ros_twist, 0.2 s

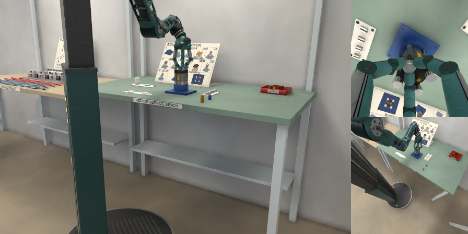R 451 295 1001, 1 0 -100, -56 83 -1, 16, tips 0 -17 150, 14 8 151, -14 8 151. Base. Camera -228 -1204 1166, 38 89 -26, 92 -39 0

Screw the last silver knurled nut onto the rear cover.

twist: {linear: {x: 0.000, y: 0.000, z: 0.011}, angular: {x: 0.03, y: 0.03, z: 0.38}}
gripper: {position: 0.003}
thumb: {thumb_x: 0.000, thumb_y: -0.036, thumb_z: 0.020}
index: {index_x: 0.059, index_y: 0.037, index_z: 0.036}
middle: {middle_x: -0.062, middle_y: 0.036, middle_z: 0.037}
cmd_vel: {linear: {x: 0.000, y: 0.000}, angular: {z: 0.00}}
